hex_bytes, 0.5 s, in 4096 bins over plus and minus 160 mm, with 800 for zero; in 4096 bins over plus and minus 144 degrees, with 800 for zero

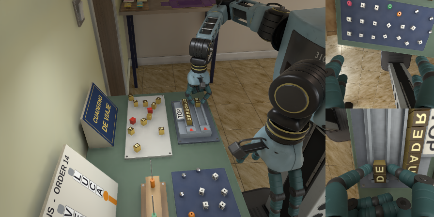R 126 583 805, 1 100 0, -100 1 -7, 23, tips 19 -20 131, 19 20 131, -19 -19 81, -19 12 105. L 191 413 285, 0 100 0, -21 0 98, 112, tips 19 66 131, 19 -66 131, -19 -66 131, -19 66 131. Base. Camera 1504, -2 62 79, 100 3 0

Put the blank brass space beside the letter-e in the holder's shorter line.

8719C36CB7F7817952CB9800800800800800800800800800800800800800800800800800800000800800800800800800800800800800800800800800800
